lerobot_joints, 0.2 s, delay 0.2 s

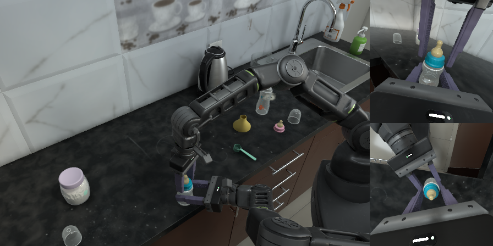R joints 4 53 36 74 131 -76 -116, 595 -55 102, 0 0 -100, 40 92 0, 54. L joints 8 71 33 118 10 -81 128, 605 -57 49, 95 -15 -26, -15 -99 0, 51. Torso joints 582. Camera 511 549 898, 11 -74 -66, -99 -15 1
{"right_j1.pos": 4.0, "right_j2.pos": 52.8, "right_j3.pos": 36.0, "right_j4.pos": 73.5, "right_j5.pos": 131.3, "right_j6.pos": -75.6, "right_j7.pos": -115.7, "right_grip.pos": 49, "left_j1.pos": 7.6, "left_j2.pos": 70.6, "left_j3.pos": 33.0, "left_j4.pos": 117.7, "left_j5.pos": 10.3, "left_j6.pos": -81.0, "left_j7.pos": 128.1, "left_grip.pos": 47, "t1.pos": 582.2}

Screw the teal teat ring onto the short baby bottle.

{"right_j1.pos": 4.9, "right_j2.pos": 53.0, "right_j3.pos": 37.4, "right_j4.pos": 73.8, "right_j5.pos": 130.5, "right_j6.pos": -75.9, "right_j7.pos": -141.4, "right_grip.pos": 49, "left_j1.pos": 7.7, "left_j2.pos": 70.5, "left_j3.pos": 33.0, "left_j4.pos": 117.8, "left_j5.pos": 10.3, "left_j6.pos": -81.0, "left_j7.pos": 128.1, "left_grip.pos": 38, "t1.pos": 581.9}
